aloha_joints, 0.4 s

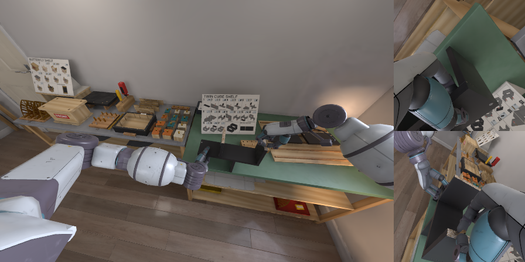R joints 50 62 -41 111 96 -65 -41, 577 -243 258, 3 9 -100, 26 96 9, 0, tips 23 47 133, 27 68 135, 9 55 79. L joints 68 40 -102 121 -5 -69 -89, 597 33 125, 97 -26 0, 0 -1 100, 8, tips 21 -40 154, 26 -69 154, 5 -69 155. Torso joints 552. Base. Camera 132 14 754, 70 12 -71, 17 -99 0
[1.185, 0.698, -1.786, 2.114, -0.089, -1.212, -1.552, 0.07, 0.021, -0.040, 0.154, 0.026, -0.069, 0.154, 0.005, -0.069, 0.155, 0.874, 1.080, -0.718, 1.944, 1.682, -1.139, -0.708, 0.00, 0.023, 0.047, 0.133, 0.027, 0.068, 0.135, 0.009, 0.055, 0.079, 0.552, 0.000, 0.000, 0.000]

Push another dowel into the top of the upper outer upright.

[1.182, 0.699, -1.787, 2.114, -0.093, -1.211, -1.550, 0.00, 0.023, -0.077, 0.139, 0.029, -0.045, 0.143, 0.006, -0.057, 0.149, 0.872, 1.081, -0.718, 1.944, 1.684, -1.139, -0.708, 0.00, 0.023, 0.046, 0.133, 0.027, 0.069, 0.135, 0.009, 0.055, 0.080, 0.552, 0.000, 0.000, 0.000]
